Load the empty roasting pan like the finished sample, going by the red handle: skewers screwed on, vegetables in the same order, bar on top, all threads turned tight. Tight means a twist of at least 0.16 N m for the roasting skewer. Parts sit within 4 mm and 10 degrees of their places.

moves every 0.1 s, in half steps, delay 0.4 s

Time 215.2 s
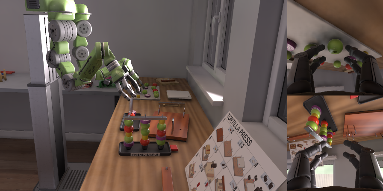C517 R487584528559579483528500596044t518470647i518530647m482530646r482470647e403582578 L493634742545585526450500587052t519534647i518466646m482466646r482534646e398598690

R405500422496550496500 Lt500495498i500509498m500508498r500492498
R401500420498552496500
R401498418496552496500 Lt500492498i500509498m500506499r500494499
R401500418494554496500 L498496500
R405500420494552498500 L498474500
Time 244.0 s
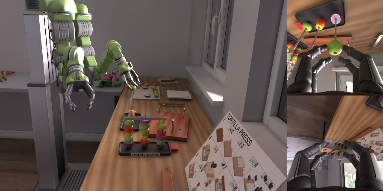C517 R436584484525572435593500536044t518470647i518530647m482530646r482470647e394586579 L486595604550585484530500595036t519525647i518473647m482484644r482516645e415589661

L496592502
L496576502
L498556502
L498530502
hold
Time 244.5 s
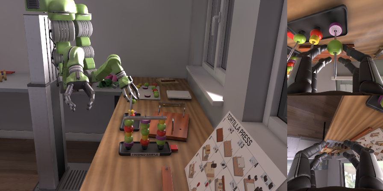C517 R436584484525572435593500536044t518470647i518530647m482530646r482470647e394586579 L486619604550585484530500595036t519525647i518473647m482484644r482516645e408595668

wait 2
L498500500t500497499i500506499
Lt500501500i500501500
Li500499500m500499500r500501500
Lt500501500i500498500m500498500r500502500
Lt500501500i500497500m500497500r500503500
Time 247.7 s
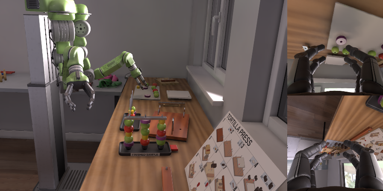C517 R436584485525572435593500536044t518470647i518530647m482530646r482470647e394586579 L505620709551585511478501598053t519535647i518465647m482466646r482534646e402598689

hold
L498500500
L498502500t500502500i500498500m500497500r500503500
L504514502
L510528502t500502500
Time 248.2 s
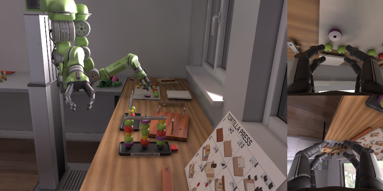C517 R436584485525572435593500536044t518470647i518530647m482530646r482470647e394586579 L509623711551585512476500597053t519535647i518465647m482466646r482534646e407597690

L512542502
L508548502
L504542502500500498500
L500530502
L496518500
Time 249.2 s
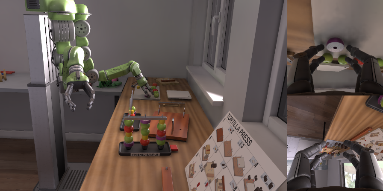C517 R436584485524572435593500536044t518470647i518530647m482530646r482470647e394586579 L512636711552585512476500597057t519537647i518464647m482463646r482537646e405598690

L500500502t500492500i500509500m500508500r500492500
L498500502t500488500i500511500m500512500r500488500
Lt500497500i500505499m500504500r500496500
Lt500495498i500509497m500508498r500492498
Lt500495498
Lt500492498i500510498m500507498r500493498
L498494500i500509499m500504500r500496500
L498474500
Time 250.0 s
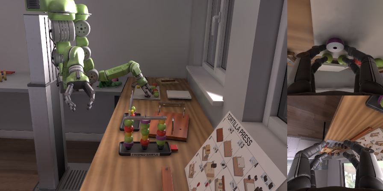C517 R436584485525572435593500536044t518470647i518530647m482530646r482470647e394586579 L512636711552585512476500597044t519530647i518470647m482472646r482528646e405598690

L498450498
L498424490
L494410476
L489418446
L483436418
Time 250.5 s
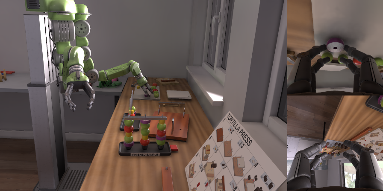C517 R436584485524572435593500536044t518470647i518530647m482530646r482470647e394586579 L512632711552585512476500597041t519529646i518472647m482479645r482521645e406598690

L480452396
L478462388
L476466384
L478466384
Re500498500 L478464384e523496466
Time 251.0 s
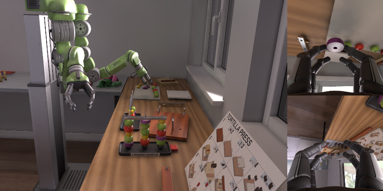C517 R436584485524572435593500536044t518470647i518530647m482530646r482470647e394586579 L509613698552585513476500597041t519529646i518472647m482479645r482520645e409596687

L478466386
L478466386498498502500
L476464386
L476464384500500500500
L476466384
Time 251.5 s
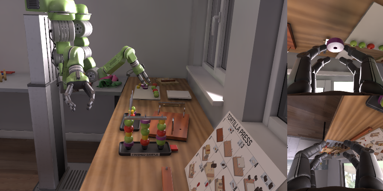C517 R436584484524572435593500536044t518470647i518530647m482530646r482470647e394586579 L504603666552585513476500597041t519529646i518472647m482479645r482520645e413595679

L478466386
L478466388
L476468388
L476472386498500500500
L476482384
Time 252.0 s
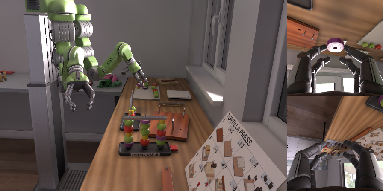C517 R436584484524572435593500536044t518470647i518530647m482530646r482470647e394586579 L498594635551585514475499597041t519529646i518472647m482479645r482520645e419587663

L476490384
L476494384
L476498384
L478498388
L480498398
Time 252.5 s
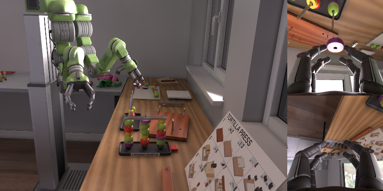C517 R436584484524572435593500536044t518470647i518530647m482530646r482470647e394586580 L492588603551585514474499597041t519529646i518472647m482479645r482520645e422577644

L483498420
L487500446
L494500476
hold
hold
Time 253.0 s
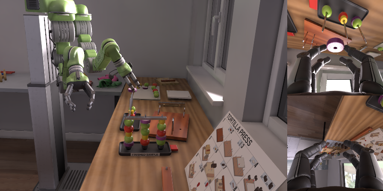C517 R436584484524572435593500536044t518470647i518530647m482530646r482470647e394586580 L486587573551585515474499597041t519528646i518472647m482479645r482520645e422564626

hold
hold
hold
L496510502
L496524502498502500500
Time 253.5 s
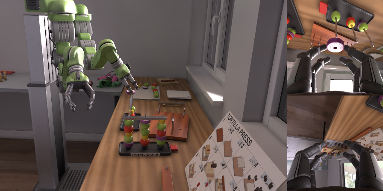C517 R436584485525572435593500536044t518470647i518530647m482530646r482470647e394586580 L486588568551585514475500597041t519528646i518472647m482479645r482520645e422562624

L496530504
L498528504
L498530502
L496540502
L496558502
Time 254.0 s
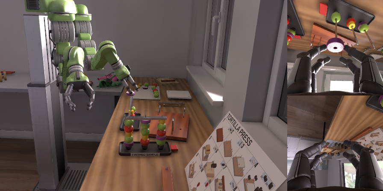C517 R436584484524572435593500536044t518470647i518530647m482530646r482470647e394586580 L485591568551585513476500597041t519528646i518472647m482479645r482520645e421565626

L498574502
L500584502
L498586502
L498574500
L498554500
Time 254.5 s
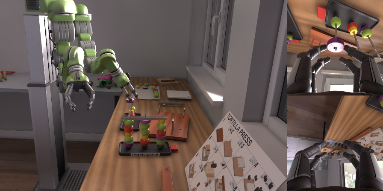C517 R436584484525572435593500536044t518470647i518530647m482530646r482470647e394586580 L485604568551585513475500597041t519529646i518472647m482479645r482520645e420569628

L498526502
hold
L498498502
hold
Lt500495499i500506498
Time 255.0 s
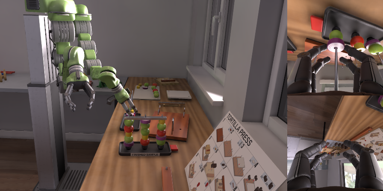C517 R436584484525572435593500536044t518470647i518530647m482530646r482470647e394586580 L485623568551585513475500597041t519529646i518473647m482479645r482520645e419572630

L498500502t500498500i500502500
Lt500501500i500499500m500499500r500501500
Lt500501500i500499500m500498500r500502500
Lt500502500i500498500m500497500r500503500
Lt500502500i500498500m500497500r500503500
L498494502t500506500i500495500m500492501r500508501
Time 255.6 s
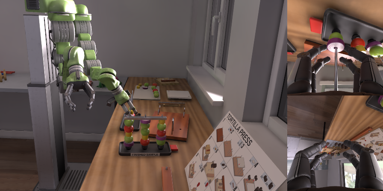C517 R436584484525572435593500536044t518470647i518530647m482530646r482470647e394586580 L485624568551585513476500597042t519530647i518472647m482479645r482520645e419572630

L498474502t500506500i500494500m500489501r500511501
L498446502t500503500m500490501r500510501
L498416502m500493501r500507501
L500394504t500499500
L500388512500496500500
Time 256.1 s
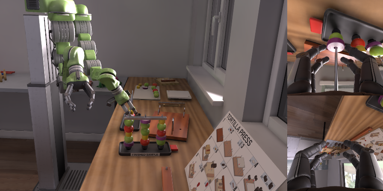C517 R436584484524572435593500536044t518470647i518530647m482530646r482470647e394586580 L485623568551585513476500597051t519535647i518468647m482473646r482526646e419572630

L502396524502494500500r500501500
L509424552502490500500
L517452580502486500500
L522478606502480500500
L524494620502478500500
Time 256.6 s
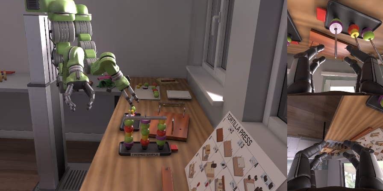C517 R436584484525572435593500536044t518470647i518530647m482530646r482470647e394586580 L485598569551585512475501597056t519536647i518464647m482465647r482535647e421567628

L526500626502476500500
L526500628502476500500
L526500626502476500500
Re500502498 L526502626502476502500e505506560
L526502626502476502500
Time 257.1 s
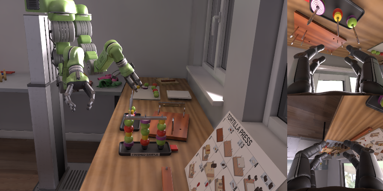C517 R436584484525572435593500536044t518470647i518530647m482530646r482470647e394586580 L491590594549585520461501592056t519536647i518464647m482465647r482536647e423574640

L526500626502476500500
L526500628502476500500
L526500626502476500500
L526500624502476500500
L524500624502478500500
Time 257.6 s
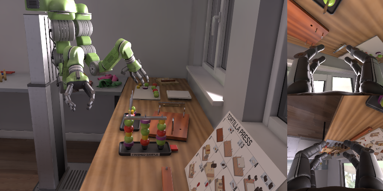C517 R436584484525572435593500536044t518470647i518530647m482530646r482470647e394586579 L498590627543585530442500582056t519536647i518464647m482465647r482536647e425578656

L524500624502478500500
L524500624502478500500
L526498624500476498500
L524498624500476498500
L524500624502478500500
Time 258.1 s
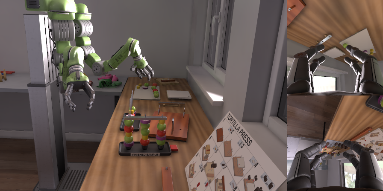C517 R436584484525572435593500536044t518470647i518530647m482530646r482470647e394586579 L505590661535585538427500568056t519536647i518464647m482465647r482536647e428580669

L524500622502478500500
L524500622500478500500
L524502622500478500500
L526520616502482498500
L526544606502486498500
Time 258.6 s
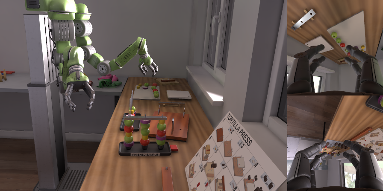C517 R436584484525572435593500536044t518470647i518530647m482530646r482470647e394586579 L512590694526585545414500551056t519536647i518464647m482465647r482536647e435580680

L523572588
L521592572
L521598560500500498500
L519594552
L515572538
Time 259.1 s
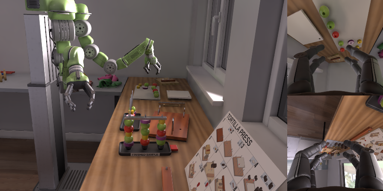C517 R436584485525572435593500536044t518470647i518530647m482530646r482470647e394586579 L520597725518585549406499535056t519536647i518464647m482465647r482536647e440581691

L508552526
L504526512
hold
hold
hold
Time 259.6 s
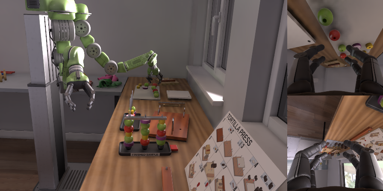C517 R436584485525572435593500536044t518470647i518530647m482530646r482470647e394586579 L525620740518585549406500534056t519536647i518464647m482465647r482536647e439583696

hold
hold
hold
hold
L498500498
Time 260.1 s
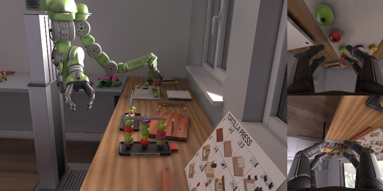C517 R436584485524572435593500536044t518470647i518530647m482530646r482470647e394586579 L525622740518585549406500535056t519536647i518464647m482465647r482536647e439584696

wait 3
L502510508t500499500i500501500m500501500r500499500
L504526514502500500500
L504540516
L502546512
L500540508
